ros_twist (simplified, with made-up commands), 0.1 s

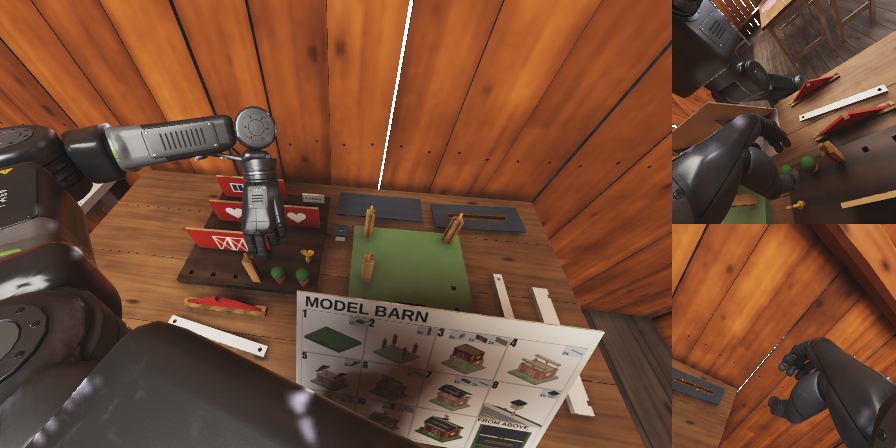R 408 -371 1291, 49 9 -86, 85 15 50, 40, tips 15 20 124, 21 74 125, 4 74 125, -12 75 122, -27 77 109. L 291 283 977, 1 0 -100, 90 43 1, 36, tips 15 -21 124, 23 -72 125, 6 -72 125, -10 -40 66, -21 -39 59. Base. Head 22 51. Camera 66 28 1426, 57 24 -79, 38 -93 -1

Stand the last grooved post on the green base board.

right_twist: {linear: {x: 0.000, y: 0.000, z: 0.000}, angular: {x: 0.00, y: 0.00, z: 0.00}}
right_gripper: {position: 0.040}
right_thumb: {thumb_x: 0.000, thumb_y: 0.000, thumb_z: 0.000}
right_index: {index_x: 0.000, index_y: 0.000, index_z: 0.000}
right_middle: {middle_x: 0.000, middle_y: 0.000, middle_z: 0.000}
right_ring: {ring_x: 0.000, ring_y: 0.000, ring_z: 0.000}
right_little: {little_x: 0.000, little_y: 0.000, little_z: 0.000}
left_twist: {linear: {x: -0.088, y: 0.123, z: -0.032}, angular: {x: 0.01, y: 0.02, z: -0.51}}
left_gripper: {position: 0.037}
left_thumb: {thumb_x: 0.000, thumb_y: 0.000, thumb_z: 0.000}
left_index: {index_x: 0.000, index_y: 0.000, index_z: 0.000}
left_middle: {middle_x: 0.000, middle_y: 0.000, middle_z: 0.000}
left_ring: {ring_x: 0.000, ring_y: 0.000, ring_z: 0.000}
left_little: {little_x: 0.000, little_y: 0.000, little_z: 0.000}
cmd_vel: {linear: {x: 0.000, y: 0.000}, angular: {z: 0.00}}
head: {pan: 0.00, tilt: 0.00}
